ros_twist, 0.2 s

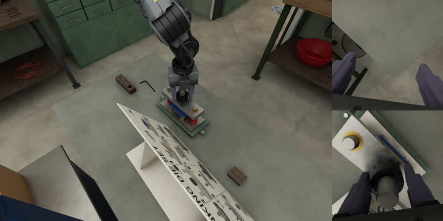R 185 -398 122, 0 0 -100, -18 98 0, 51. L 452 -9 222, 9 -13 -99, -97 20 -11, 94. Base. Camera 643 -398 627, -60 -9 -79, -8 100 -5

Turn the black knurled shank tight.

right_twist: {linear: {x: 0.000, y: 0.000, z: 0.000}, angular: {x: 0.00, y: 0.00, z: 2.23}}
right_gripper: {position: 0.051}
left_twist: {linear: {x: 0.000, y: 0.000, z: 0.000}, angular: {x: 0.00, y: 0.00, z: 0.00}}
left_gripper: {position: 0.094}
cmd_vel: {linear: {x: 0.000, y: 0.000}, angular: {z: 0.00}}
